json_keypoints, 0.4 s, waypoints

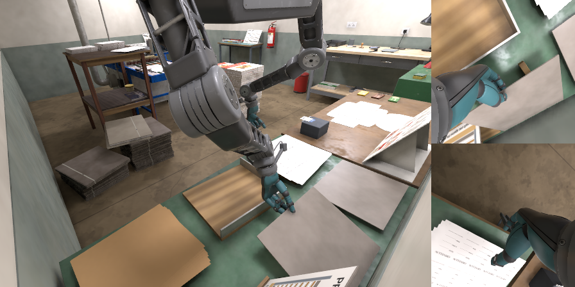R 225 -348 912, -82 0 -57, 57 -10 -82, 49, tips 15 3 125, 15 90 125, 6 43 75, -10 41 67. L -205 5 922, -91 0 -42, -42 -1 91, 0, tips 16 -49 121, 23 -63 124, 6 -62 124, -10 -42 57. Base. Camera -438 484 1465, 67 -53 -51, -64 -77 -4
{"right": {"points": [323.4, -348.1, 980.8, 205.2, -344.3, 940.8, 244.3, -351.2, 884.2], "thumb": [15.3, 2.7, 124.7], "index": [15.4, 90.2, 125.4], "middle": [5.8, 43.2, 74.8], "ring": [-10.3, 40.5, 66.6]}, "left": {"points": [-95.7, 5.7, 972.3, -208.8, 5.4, 931.1, -200.4, 5.5, 912.9], "thumb": [16.1, -49.4, 121.0], "index": [23.0, -63.3, 123.7], "middle": [6.2, -62.4, 124.1], "ring": [-10.0, -41.9, 56.6]}, "base": [0.0, 0.0, 0.000]}

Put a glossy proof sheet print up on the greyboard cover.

{"right": {"points": [317.1, -352.3, 971.5, 206.1, -348.1, 921.0, 231.1, -352.9, 884.9], "thumb": [15.3, 18.3, 124.5], "index": [15.4, 71.2, 125.5], "middle": [5.8, 43.2, 74.7], "ring": [-10.3, 40.5, 66.5]}, "left": {"points": [-126.3, 6.2, 1055.0, -237.8, 6.7, 1009.6, -228.8, 6.8, 991.8], "thumb": [17.0, -58.9, 116.5], "index": [22.7, -60.5, 122.9], "middle": [5.7, -52.9, 120.3], "ring": [-10.0, -42.9, 55.6]}, "base": [0.1, 0.0, 0.000]}
